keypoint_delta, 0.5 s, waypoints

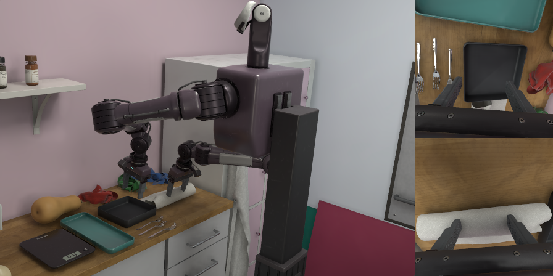R -90 767 1826, -20 96 17, -64 0 -77, 80. L -249 694 1634, -16 98 13, -77 -21 60, 76. Base. Camera 1708, 2 27 96, 100 -6 0

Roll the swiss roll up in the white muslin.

R477495520500501499502501498 L499500501502502498501499497 B500500500
